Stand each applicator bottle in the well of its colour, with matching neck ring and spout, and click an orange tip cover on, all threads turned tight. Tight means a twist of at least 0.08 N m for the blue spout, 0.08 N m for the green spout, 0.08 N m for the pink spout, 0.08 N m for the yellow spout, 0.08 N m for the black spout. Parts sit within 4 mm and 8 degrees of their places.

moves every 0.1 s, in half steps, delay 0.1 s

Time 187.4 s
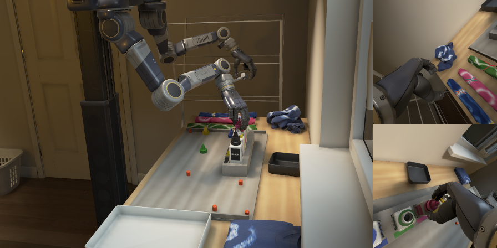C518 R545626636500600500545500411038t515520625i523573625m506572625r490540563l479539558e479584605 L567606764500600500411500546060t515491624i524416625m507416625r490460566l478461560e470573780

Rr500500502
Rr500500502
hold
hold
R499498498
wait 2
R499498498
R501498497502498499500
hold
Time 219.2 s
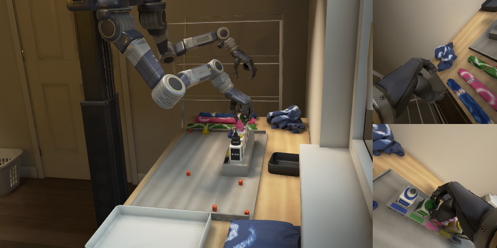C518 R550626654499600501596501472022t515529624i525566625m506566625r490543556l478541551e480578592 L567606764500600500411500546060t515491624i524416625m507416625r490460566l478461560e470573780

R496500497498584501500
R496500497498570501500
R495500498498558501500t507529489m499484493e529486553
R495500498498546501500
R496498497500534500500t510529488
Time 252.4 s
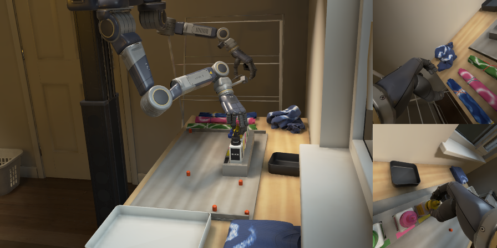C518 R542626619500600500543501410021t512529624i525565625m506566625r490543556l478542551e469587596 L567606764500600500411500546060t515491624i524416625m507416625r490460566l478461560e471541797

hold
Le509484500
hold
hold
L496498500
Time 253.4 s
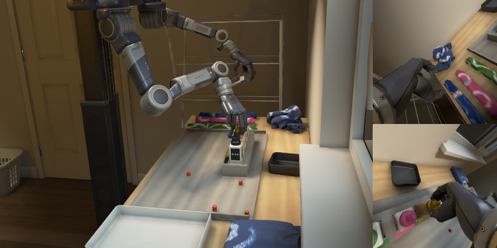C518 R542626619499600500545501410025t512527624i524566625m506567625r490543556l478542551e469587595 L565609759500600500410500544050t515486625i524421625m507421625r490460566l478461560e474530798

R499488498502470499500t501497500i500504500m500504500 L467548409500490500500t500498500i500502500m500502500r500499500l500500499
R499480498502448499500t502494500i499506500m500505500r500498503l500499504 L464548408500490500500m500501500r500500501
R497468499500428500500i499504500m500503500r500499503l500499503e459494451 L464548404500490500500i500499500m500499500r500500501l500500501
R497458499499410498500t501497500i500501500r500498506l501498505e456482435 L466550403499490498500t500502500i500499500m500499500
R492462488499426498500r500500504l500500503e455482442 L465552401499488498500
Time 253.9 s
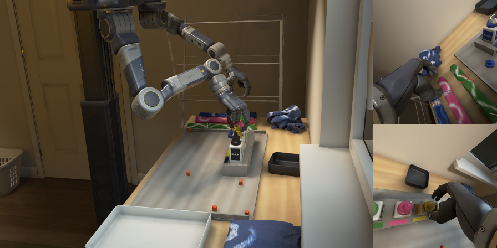C518 R542620619499600500580501440038t515521624i524573625m506573625r490542559l478540554e462587588 L557623734499600500407500537045t515483624i524423625m507423625r490460566l478461559e480539795

R486474473502460499500r500500504l500500503 L465554401502488499500
R478478448503476501500r500500502l500500502 L467554400502490499500
R470476423500476500500r500500502e433480456 L465556401502490499500
R462472407500470500500t500501500r500500502l500500501e421468446 L465554406502490499500
R455472399500466500500l501500501e416460446 L467550409502490499500
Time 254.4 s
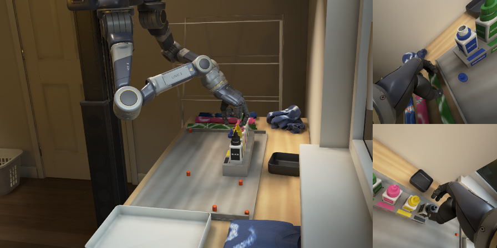C518 R538613608500600500596500471038t515520624i524572625m506573625r490541564l478540558e447582575 L548637709500600500404500527047t515484624i524422625m507422625r490460566l478461560e477572780

R457474398500468500500r500499501e419454452 L474544432
R461476406500470500500r500499501e430450459 L484536463500496500500
R469480426500474500500l500499501 L493522486
R477486451500482500500
R487492475500490500500
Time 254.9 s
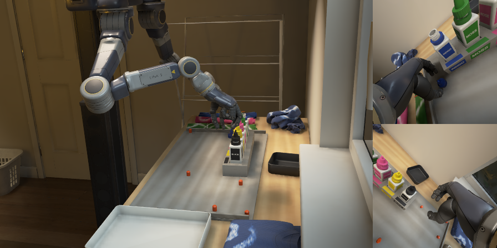C518 R527607581500600500600500501037t515521624i524572625m506573625r490540566l479539559e427570564 L543648693500600501402499522047t515484624i524422625m507422625r490460566l478461560e476584766

R494496492 L499500503
hold
hold
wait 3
R500500504 L500500504
hold
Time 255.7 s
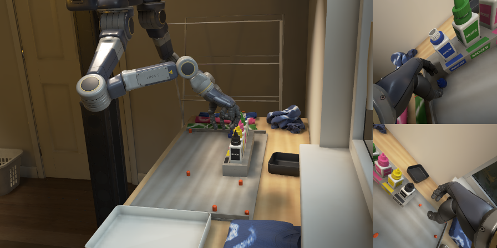C518 R526606579500600500600500504037t515521624i524572625m506573625r490540566l479539559e424568563 L543648693500600501402500522047t515484624i524422625m507422625r490460566l478461560e476584766

hold
R498498501
hold
Lt500498500i500502500m500501500
L498512501499500498500t500495500i500505500m500505500
L500528500t500495500i500505500
L500534500t500495500i500505500m500505500
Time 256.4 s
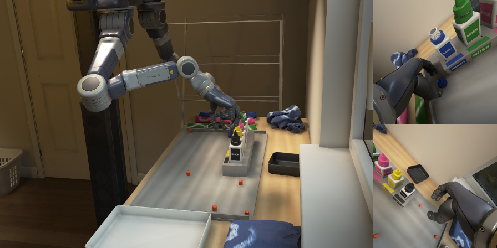C518 R526606580500600500600500504037t515521624i524572625m506573625r490540566l479539559e425569563 L543649694500600500402500522043t515482624i524425625m507424625r490460566l478461560e475585766

L498530501t500496500i500505500m500505500
L498522501t500496500i500505500m500505500
L498512501t500496500i500505500m500505500
L499506503t500496500i500505500m500505500
Lt500495500i500505500m500505500
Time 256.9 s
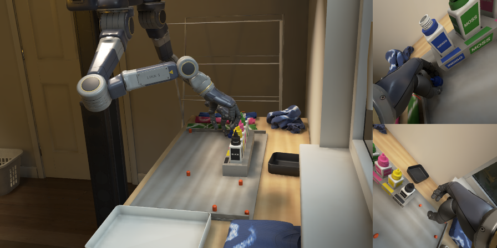C518 R526606580500600500600500504037t515521624i524572625m506573625r490540566l479539559e425569563 L543656694500600500402500522028t515476625i524433625m507433625r490460566l478461560e475586764

Lt500498500i500501500m500501500
Lt500493498i500503499m500502499r500500499l500500499
L498500501t501487496i499505498m499504498r500500497l501500497
Lt501485496i499507498m499506498
L498486501m500506498r500500497l501499497
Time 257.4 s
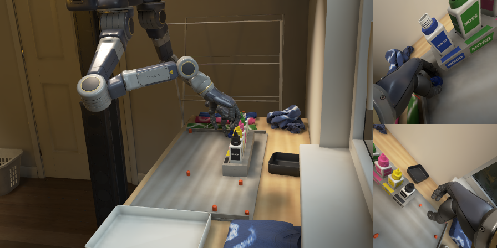C518 R526606580500600500600500504037t515521624i524572625m506573625r490540566l479539559e425569563 L543657694500600500402500522024t515474624i524435625m506435625r490460565l479461558e475586764

L498466501i499508498m500507498r500500497
L501436497500502500500r500500497l500500498
L503410489500506500500r500500497l500500498
L509394478500510500500
L514390466500514500500r500499497l500499498e555482501
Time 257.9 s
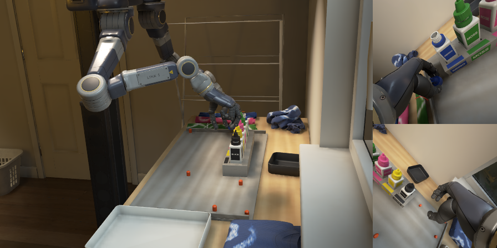C518 R526606580500600500600500504037t515521624i524572625m506573625r490540566l479539559e425569563 L544643693500600500403500524023t515473624i524435625m506435625r490460560l479460554e477584767

L521396453500522500500e572476492
L527406443500528500500e583472482
L531434437500530500500r499499499l500499498e584470475
L530466435500530500500e575472471
L522496451497522499500e546484476
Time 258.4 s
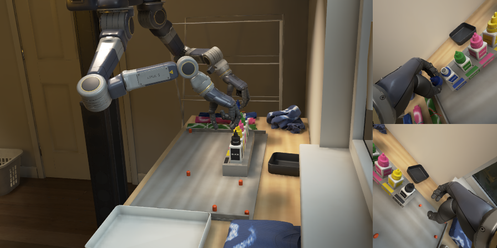C518 R526606580500600500600500504037t515521624i524572625m506573625r490540566l479539559e425569563 L549619681500600500409500541023t515473624i524435625m506435625r490459557l478459552e496577763

L511520474497512499500m500507497r500499499
L503522492
L497510499
hold
hold
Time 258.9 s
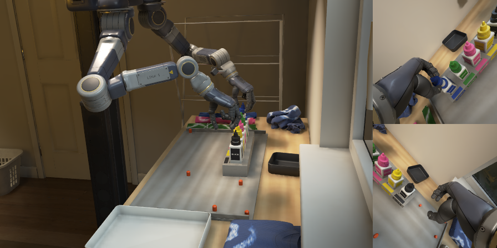C518 R526606580500600500600500504037t515521624i524572625m506573625r490540566l479539559e425569563 L554620672500600500416500554023t515474624i524436625m506435625r490458556l478458551e502575760

hold
L500504500t501483495i498509497m500508497r500499500
L498508501t502473491i498514496m500512495l500500501
L498510501t503471490i498515495m499513494
L498510501t503471490m499514494
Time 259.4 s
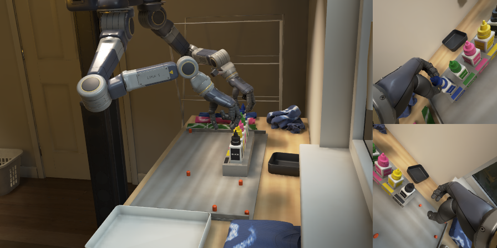C518 R526606580500600500600500504037t515521624i524572625m506573625r490540566l479539559e425569563 L554621672500600500416500554022t515473624i524436625m506435625r490457556l478458551e502576759

L498510501i497515495
L498510501l501500499
L498506501500504500500
L498502501500510500500
L497500504500520500500
